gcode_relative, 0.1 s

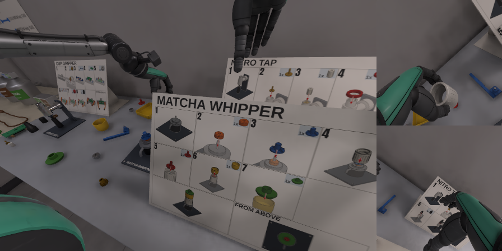R 513 44 1131, 0 0 -100, 100 0 0, 96, tips 15 -12 123, 21 106 124, 4 106 125, -13 107 122, -28 104 102. L 576 314 972, 2 0 -100, -99 13 -2, 47, tips 15 -16 124, 24 -78 126, 6 -78 125, -10 -41 58, -22 -41 52. Base. Head 22 27. Camera 192 34 1203, 69 33 -64, 36 -93 -9

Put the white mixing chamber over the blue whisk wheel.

T2 G91 G1 X-22.8 Y1.1 Z4.7 A0.0 B-0.1 C1.0 S32.3
